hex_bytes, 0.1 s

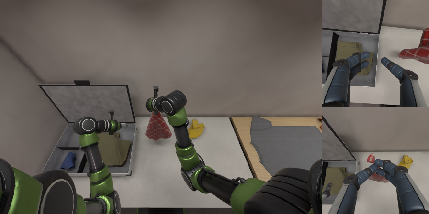R -25 518 417, 0 79 61, 100 -5 7, 0, tips 0 -3 145, 12 7 147, -12 9 144. L -251 652 358, 0 88 47, 100 0 0, 25, tips 0 22 145, 12 -21 146, -12 -21 146. Base. Head 0 52. Camera 1036, 0 79 62, 100 0 0

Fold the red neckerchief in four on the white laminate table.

8007FB800800800800FF98008008008008008008008008007FF7FB801800800800CC7800800800800800800800800800800800800800800
